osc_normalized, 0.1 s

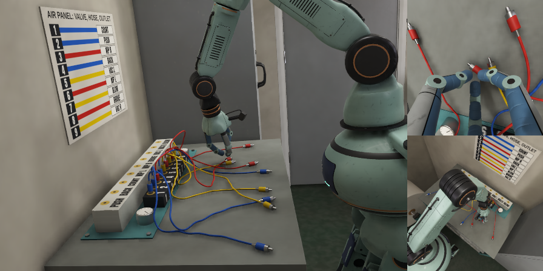R 404 -160 892, -16 -29 -94, 46 83 -33, 10, tips 0 -13 146, 12 7 147, -11 7 146. Base. Camera 253 1000 1271, 18 -95 -26, -98 -16 -11

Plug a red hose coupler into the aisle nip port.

[-0.005, -0.003, -0.002, 0.000, 0.000, 0.000, 1.00, 0.000, 0.000, 0.000, 0.000, 0.000, 0.000, 0.000, 0.000, 0.000, 0.000, 0.000, 0.000]
